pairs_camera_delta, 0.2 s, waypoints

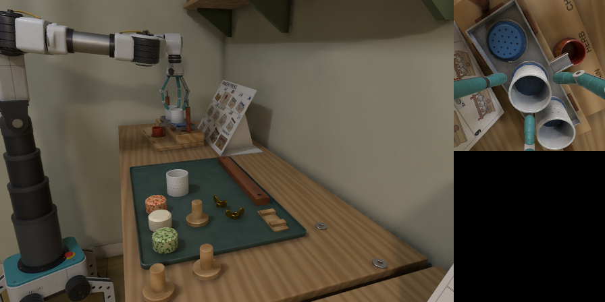R -239 -211 1470, -1 95 33, -83 -19 52, 72, tips 0 -42 199, 36 21 199, -37 22 199. Base. Camera 426, 1 -95 -32

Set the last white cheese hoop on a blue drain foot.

position x=-3 y=-14 z=-54 rotation rx=-0.3 ry=+0.7 rz=+0.4 grip=+1 thumb thumb_x=+0 thumb_y=-1 thumb_z=+0 index index_x=+1 index_y=+0 index_z=+0 middle middle_x=-1 middle_y=+0 middle_z=+0 | base forward=+0 left=+0 turn_left=+0.0
